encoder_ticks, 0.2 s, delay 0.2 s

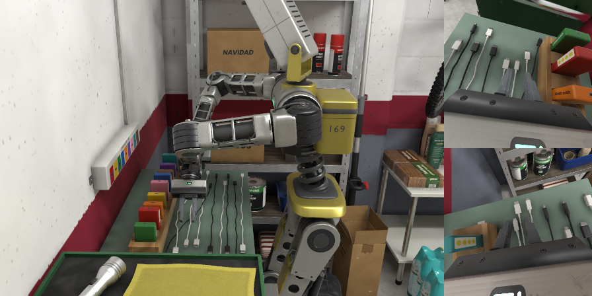R joints 88 33 -123 106 68 -97 -12, 384 -271 59, 2 -64 -77, -100 -3 0, 29. L joints 83 2 -122 86 84 -108 -1, 371 134 60, -2 76 -65, 100 3 0, 25. Torso joints 463. Base. Camera 195 1208 703, 6 -93 -35, -100 -6 0
3048,2420,648,3253,2825,945,1911,29,2992,2073,664,3024,2998,824,2038,25,463,0,0,2048

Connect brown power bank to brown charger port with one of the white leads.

3042,2438,635,3253,2802,961,1899,24,2985,2089,654,3032,2985,834,2038,20,463,0,0,2048
